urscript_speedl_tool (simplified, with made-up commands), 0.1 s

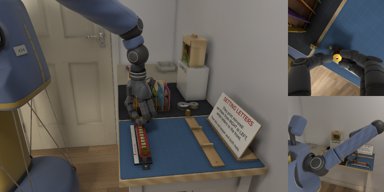R -20 442 747, 0 100 0, 63 0 -77, 15, tips 0 -19 157, 15 19 159, -15 18 159. Base. Camera 481, 0 41 91, 100 0 0

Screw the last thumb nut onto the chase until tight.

speedl(in_tool([0.007, -0.009, -0.002, 0.00, 0.00, 1.61]), a=5)
rq_move(255)
set_thumb([0.000, 0.000, 0.000])
set_index([0.000, 0.000, 0.000])
set_middle([0.000, 0.000, 0.000])
set_base([0.000, 0.000, 0.00])
